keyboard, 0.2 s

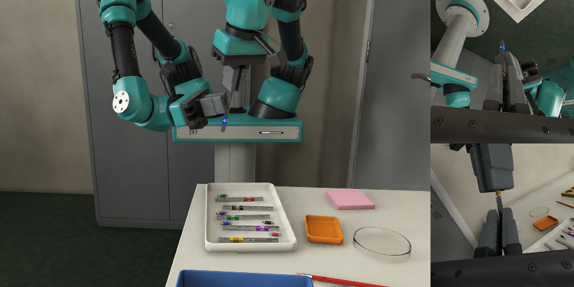R 13 152 793, 84 -22 -49, -46 20 -87, 6. L 36 104 771, -16 94 30, -89 0 -46, 5. Camera 347, 0 29 96, 100 0 0

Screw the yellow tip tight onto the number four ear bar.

R> x5 L> k4 e21 j7
